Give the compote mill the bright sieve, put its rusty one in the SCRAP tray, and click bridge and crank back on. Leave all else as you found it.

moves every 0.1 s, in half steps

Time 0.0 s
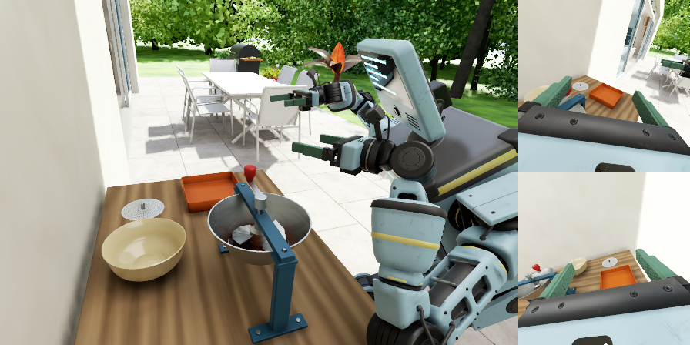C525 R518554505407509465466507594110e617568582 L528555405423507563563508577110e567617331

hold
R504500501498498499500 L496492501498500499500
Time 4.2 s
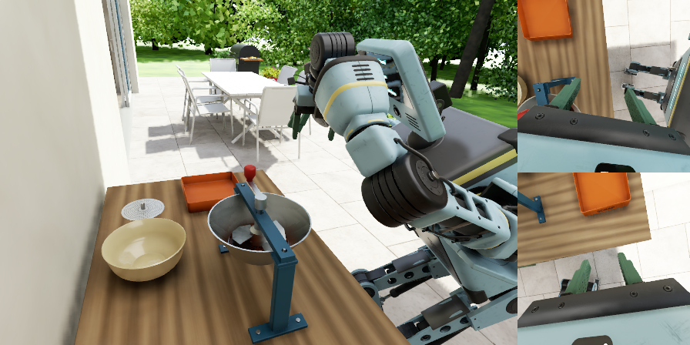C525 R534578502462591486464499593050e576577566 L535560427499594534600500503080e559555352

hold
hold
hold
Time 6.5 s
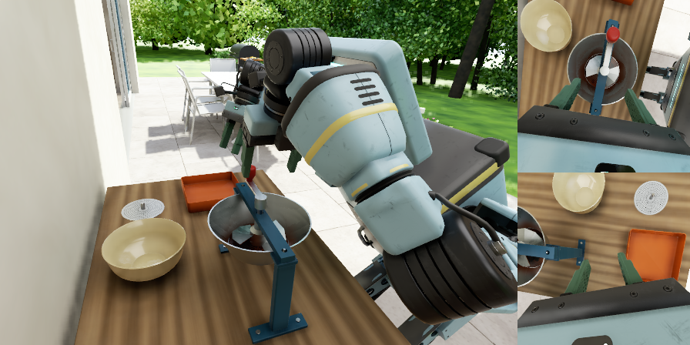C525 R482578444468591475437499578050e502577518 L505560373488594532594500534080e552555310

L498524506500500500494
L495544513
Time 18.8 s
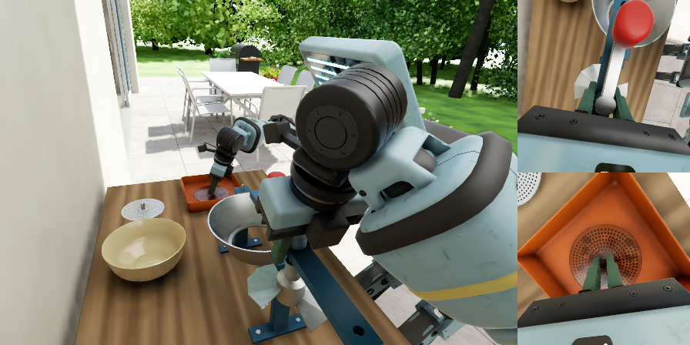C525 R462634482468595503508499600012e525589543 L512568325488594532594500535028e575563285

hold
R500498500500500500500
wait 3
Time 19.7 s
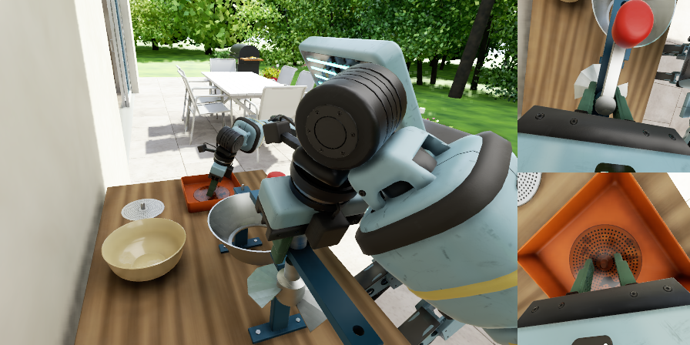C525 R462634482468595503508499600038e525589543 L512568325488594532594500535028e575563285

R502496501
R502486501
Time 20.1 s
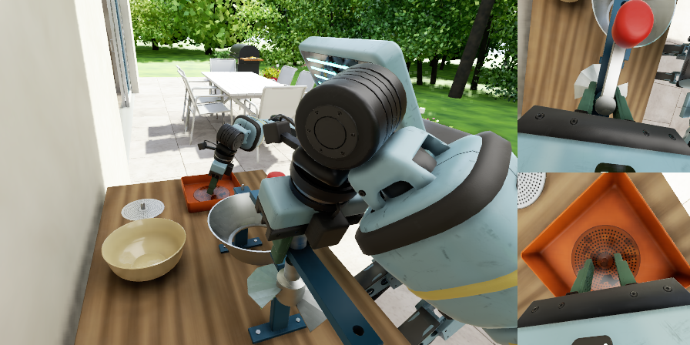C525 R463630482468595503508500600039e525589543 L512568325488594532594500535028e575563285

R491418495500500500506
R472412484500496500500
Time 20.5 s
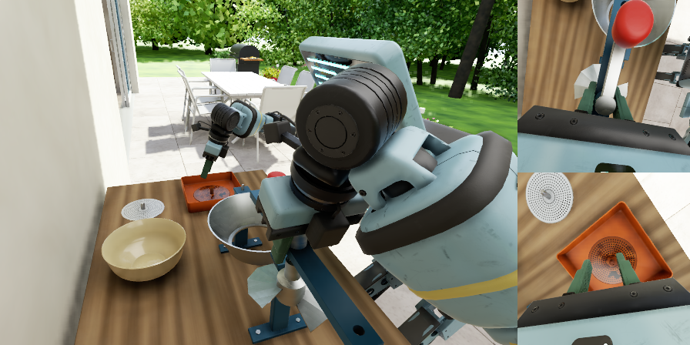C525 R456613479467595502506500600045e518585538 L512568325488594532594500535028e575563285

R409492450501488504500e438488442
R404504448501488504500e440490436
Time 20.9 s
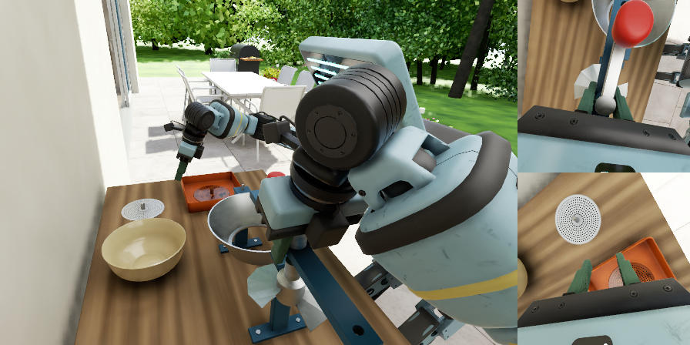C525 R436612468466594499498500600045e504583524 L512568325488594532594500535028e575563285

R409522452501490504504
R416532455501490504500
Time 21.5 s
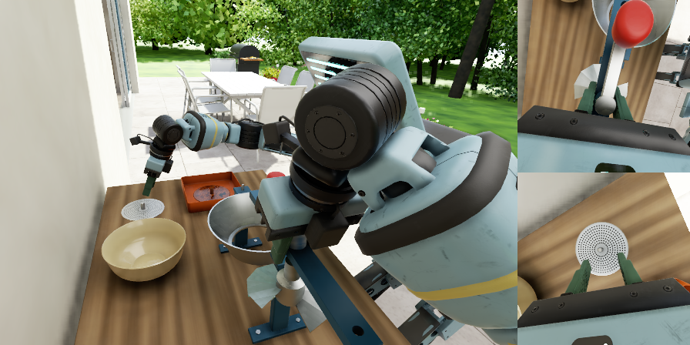C525 R415620457464593496490500599049e494586507 L512568325488594532594500535028e575563285

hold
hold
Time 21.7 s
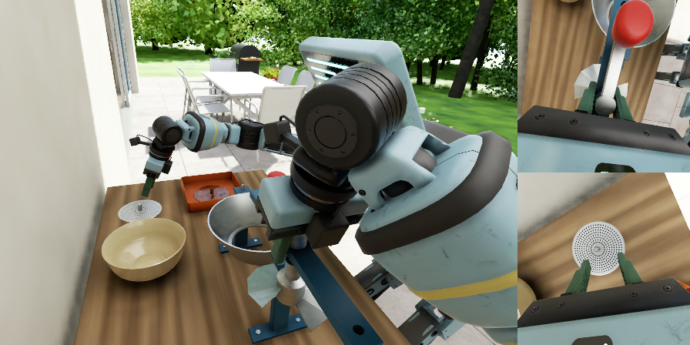C525 R415620457463593496490500599049e494586506 L512568325488594532594500535028e575563285

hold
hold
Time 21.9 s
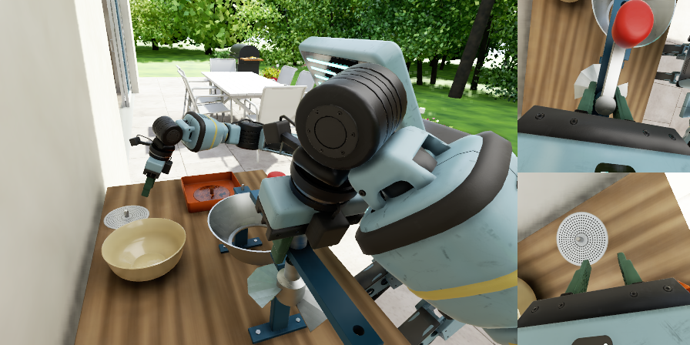C525 R415620457463593496490500599049e494586507 L512568325488594532594500535028e575563285

hold
R493502489500498500500
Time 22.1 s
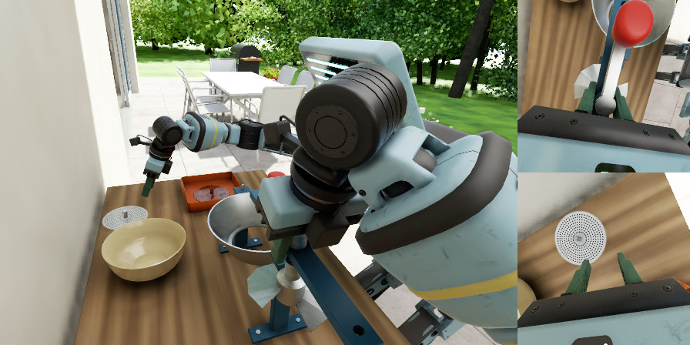C525 R415620457463593496490500599049e494586507 L512568325488594532594500535028e575563285

R485504476499496502500
R472510454501494504500
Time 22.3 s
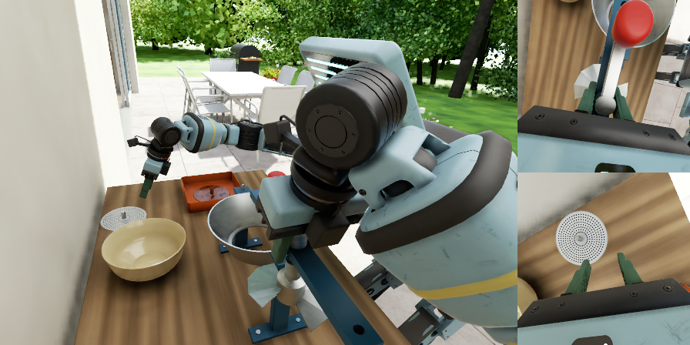C525 R413621454463593495488500599049e493586504 L512568325488594532594500535028e575563285

R463516442501492504494
R464526447501492504500
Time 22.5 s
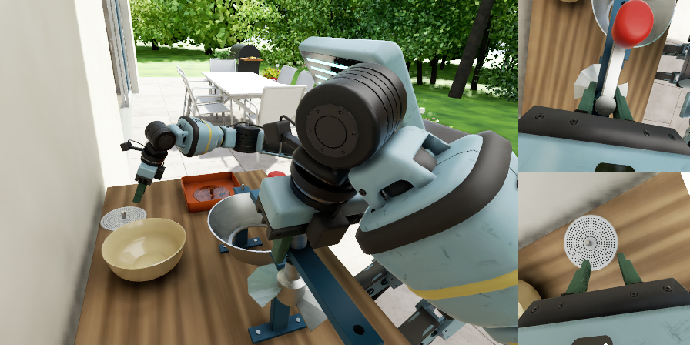C525 R409623448461592494485500599043e491587497 L512568325488594532594500535028e575563285

R466536464501494504493
R472542484
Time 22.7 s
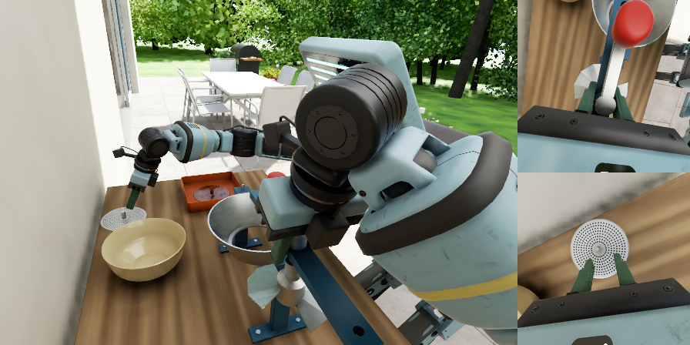C525 R406626443460592494483499598036e489588492 L512568325488594532594500535028e575563285

R479542494e497512480
R486534497e500510489
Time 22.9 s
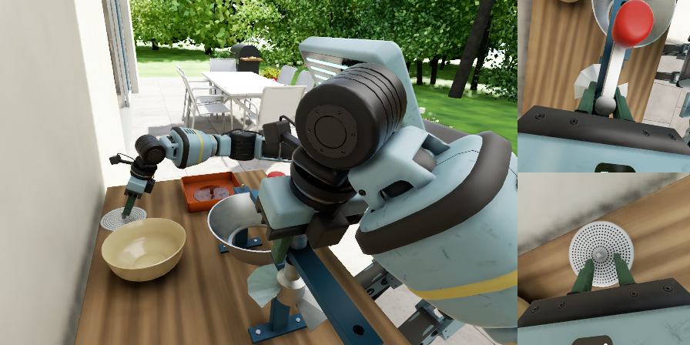C525 R403631443460592493482500598036e489590489 L512568325488594532594500535028e575563285

R490526498e499508491
R494514500
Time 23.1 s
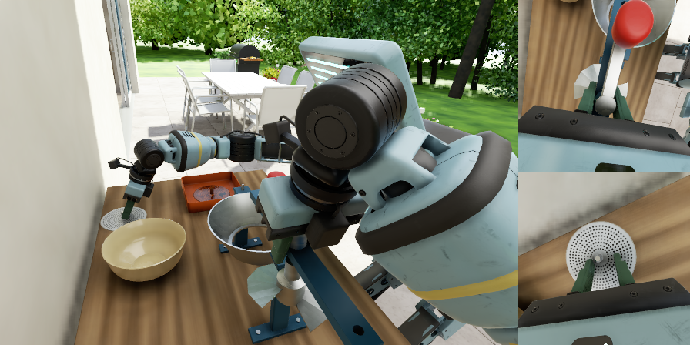C525 R402634442460591493482500598036e488591488 L512568325488594532594500535028e575563285

R498502499500500500497
R502500501500500500497
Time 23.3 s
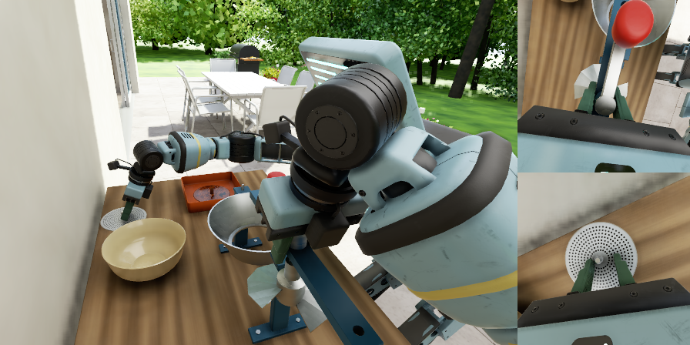C525 R402635442460591493482500598033e488591488 L512568325488594532594500535028e575563285

R502500501500500500467
R499500502
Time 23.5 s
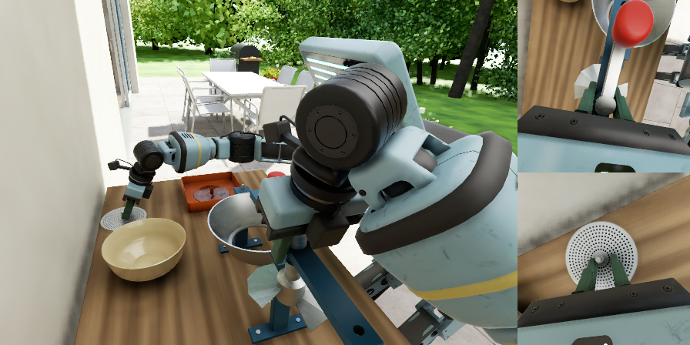C525 R402635442460591493482500598019e488591488 L512568325488594532594500535028e575563285

hold
hold
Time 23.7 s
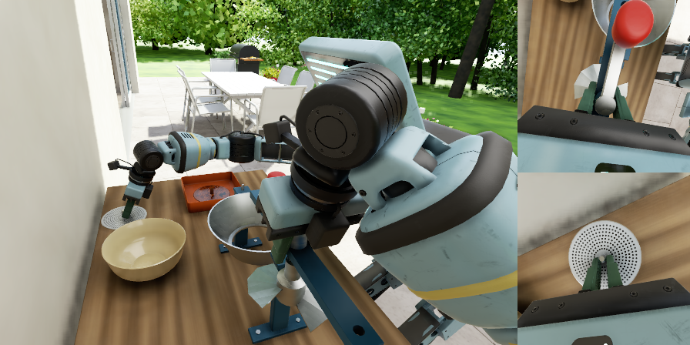C525 R402635442460591493482499598012e488591488 L512568325488594532594500535028e575563285

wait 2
R502488501
R503470499
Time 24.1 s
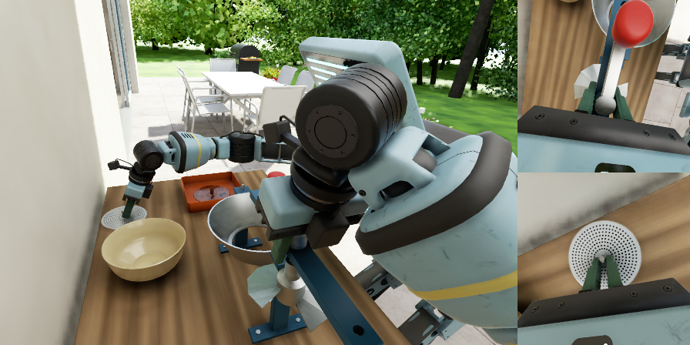C525 R402634442460592493482499598012e488591488 L512568325488594532594500535028e575563285

R506440496
R509416493
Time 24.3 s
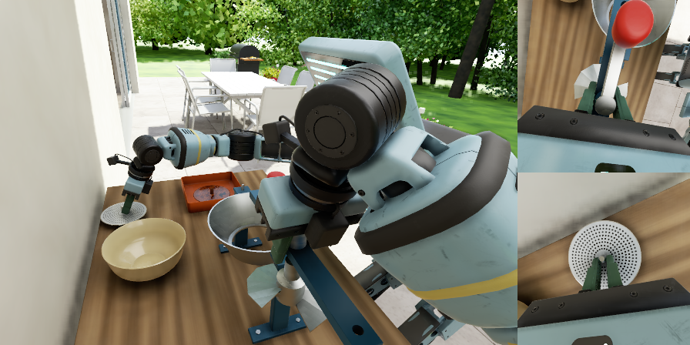C525 R402628442460592493482500598012e488588488 L512568325488594532594500535028e575563285

R512400491
R517398489500498500500
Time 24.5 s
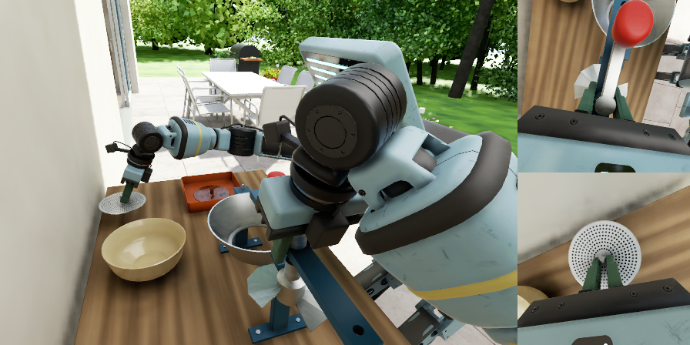C525 R403618441460591493482500598012e488583487 L512568325488594532594500535028e575563285

R530402483498494499500
R546408474498490499500e507456509
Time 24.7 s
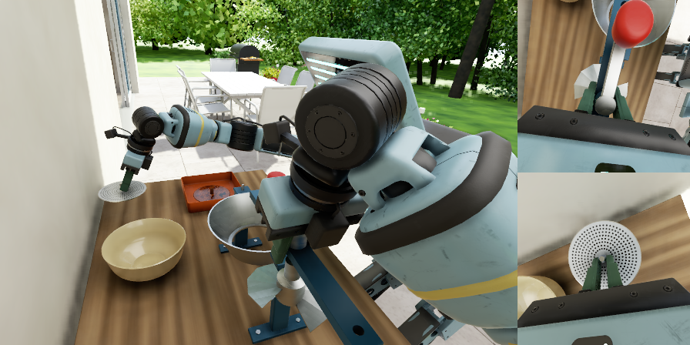C525 R406607439460591492480500598012e489579487 L512568325488594532594500535028e575563285

R562422463500486500500e511462517
R576436455500482500500
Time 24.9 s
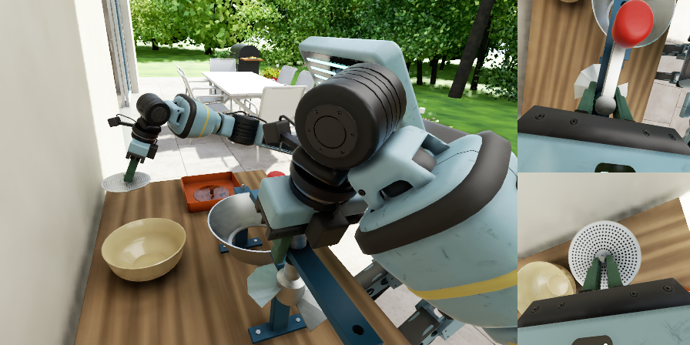C525 R413598435461591490475500597012e490574488 L512568325488594532594500535028e575563285

R582452451500480500500
R587458448500478500500
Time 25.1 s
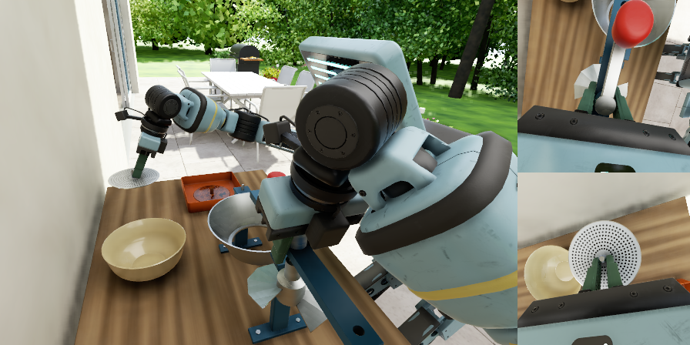C525 R422593430461591488468500595012e491573490 L512568325488594532594500535028e575563285

R589462447498478499500
R592462446499478497500
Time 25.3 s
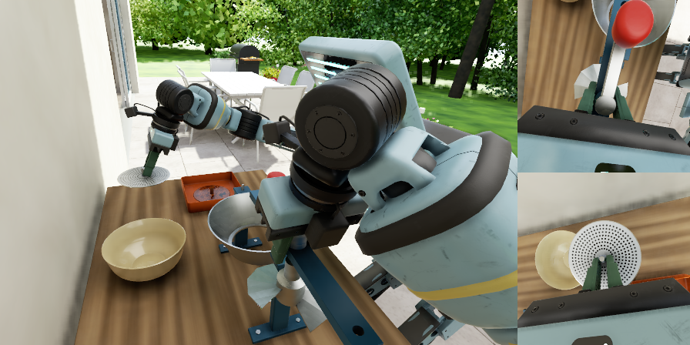C525 R431588425462591484461500592012e491572492 L512568325488594532594500535028e575563285

R590462445501478498500e504482495
R590464445500478500500e505478493
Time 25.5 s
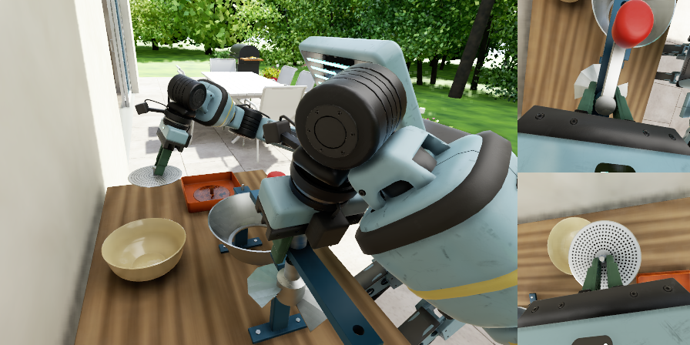C525 R441584419464591482453499588012e491570491 L512568325488594532594500535028e575563285

R592466446498478499500e503478486
R592472444499478497500e501482479
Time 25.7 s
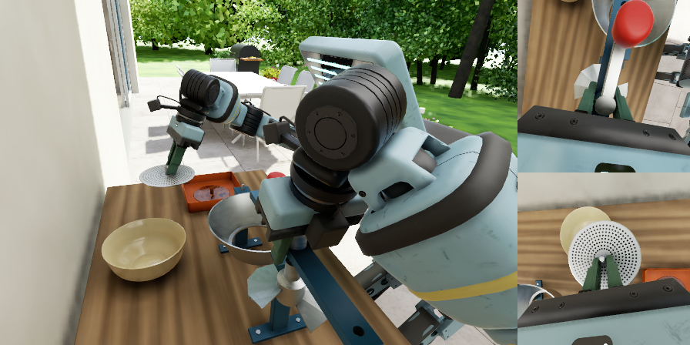C525 R451581413465591478446500584012e492567490 L512568325488594532594500535028e575563285

R594476445500478500500
R594482445500480500500
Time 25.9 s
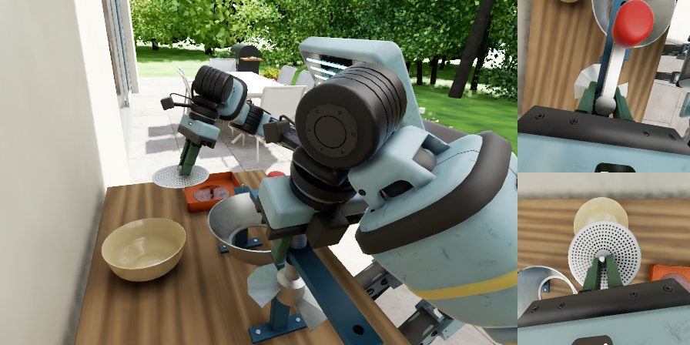C525 R461578407467591476440499580012e492565487 L512567325488594532594500535028e575563285

R597488443498480499500
R594494445499482497500
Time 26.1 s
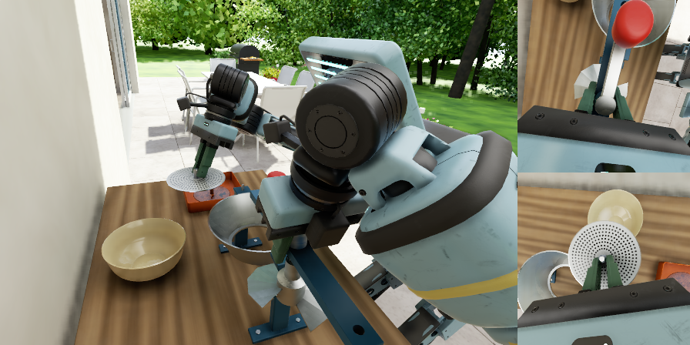C525 R471577401469591473434500575012e492564484 L512568325488594532594500535028e575563285

R594496445501482498500e502484460
R594496445500482500500e505478457
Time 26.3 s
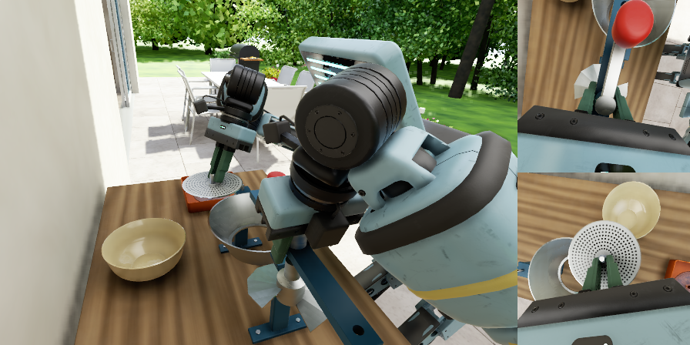C525 R481577395471591471429500571012e492562479 L512568325488594532594500535028e575563285

R596498445500482500500
R590504450500484500500
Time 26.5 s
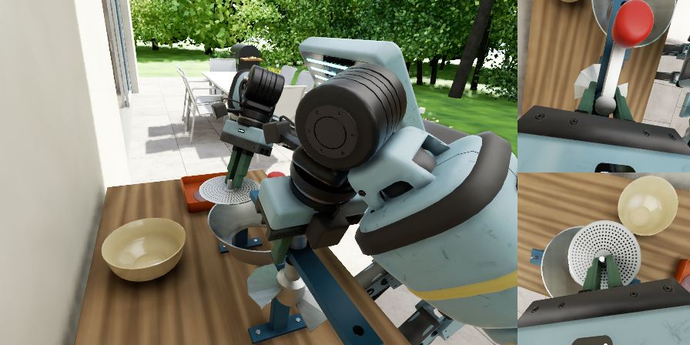C525 R492577389473591470425499566012e492560474 L512568325488594532594500535028e575563285

R574532459500486500500
R553558470498490499500
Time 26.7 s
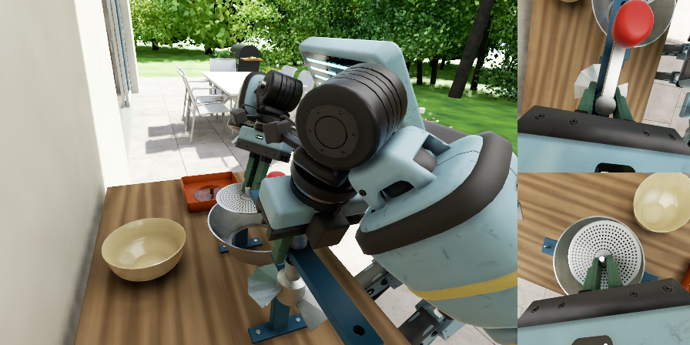C525 R500580384474591468421499562012e492560469 L512568325488594532594500535028e575563285

R526576486
R508578496e488538504
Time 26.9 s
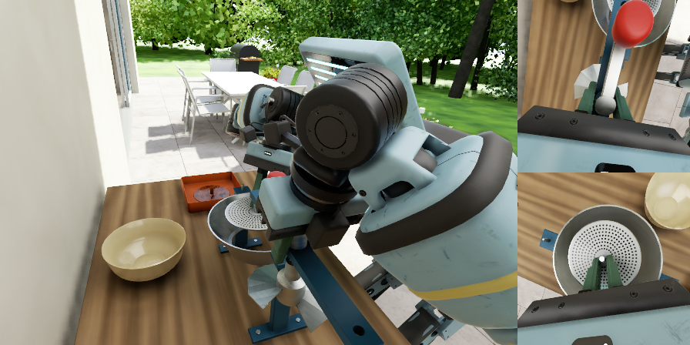C525 R504588382475591467420500560012e491565468 L512568325488594532594500535028e575563285

R500560500e490530509
R499536502e495516507
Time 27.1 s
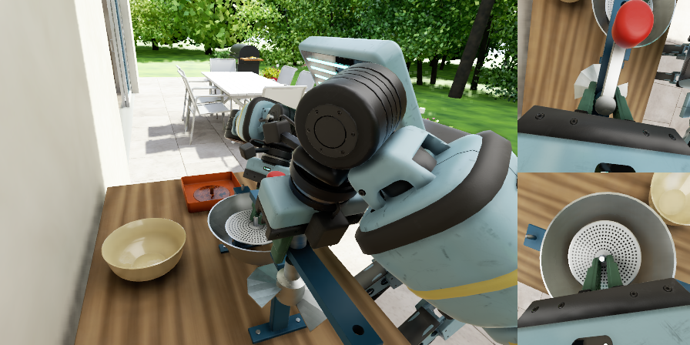C525 R504595382476591467420500560012e490568469 L512568325488594532594500535028e575563285

R500518500
hold
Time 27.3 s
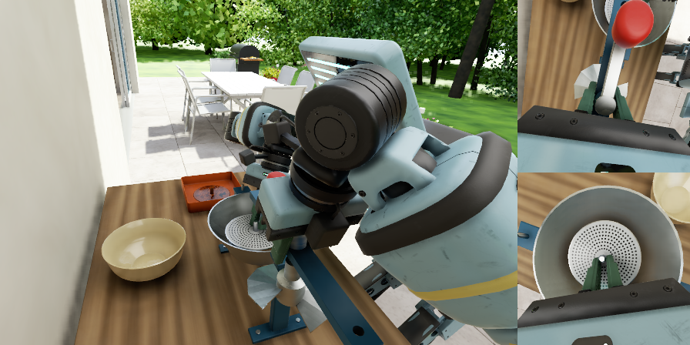C525 R504597382476591467420500560012e490569469 L512568325488594532594500535028e575563285

R502498501
hold
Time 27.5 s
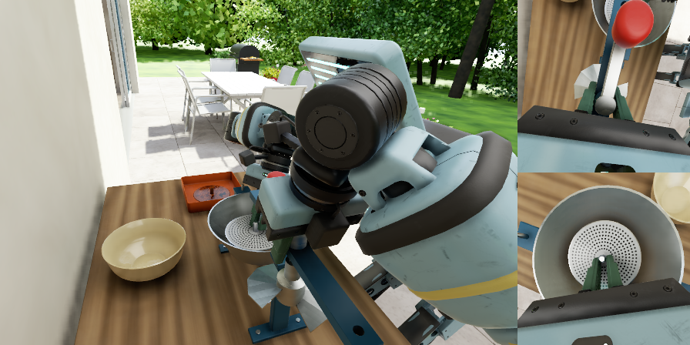C525 R504597382476591467420500560012e490569469 L512568325488594532594500535028e575563285

hold
hold
R501508503
